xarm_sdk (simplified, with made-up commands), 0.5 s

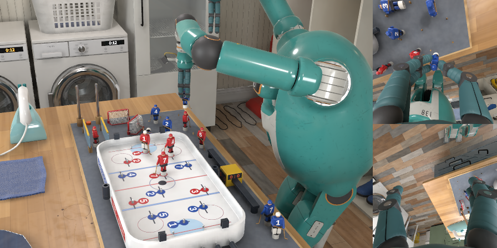R 310 -310 313, 1 0 -100, 0 100 0, 126, tips 0 -75 146, 12 74 147, -12 74 147. L 414 -99 126, 0 4 -100, -11 -99 -4, 9, tips 0 13 145, 12 -13 147, -12 -14 146. Base. Camera 441 1407 718, -2 -90 -43, -100 2 1
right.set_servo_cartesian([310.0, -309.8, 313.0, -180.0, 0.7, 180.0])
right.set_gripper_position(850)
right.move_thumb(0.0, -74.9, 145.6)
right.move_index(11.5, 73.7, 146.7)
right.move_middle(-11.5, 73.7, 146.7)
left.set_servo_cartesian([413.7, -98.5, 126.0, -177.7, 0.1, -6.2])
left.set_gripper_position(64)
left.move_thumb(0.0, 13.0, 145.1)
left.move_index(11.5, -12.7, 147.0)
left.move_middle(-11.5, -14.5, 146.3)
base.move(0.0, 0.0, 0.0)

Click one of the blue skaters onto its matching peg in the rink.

right.set_servo_cartesian([309.8, -309.6, 313.1, -180.0, 0.7, 180.0])
left.set_servo_cartesian([398.1, 17.3, 166.3, -177.8, -0.2, 9.9])
left.set_gripper_position(0)
left.move_thumb(0.0, 4.1, 140.9)
left.move_index(11.5, -4.6, 144.3)
left.move_middle(-11.5, -7.6, 144.1)
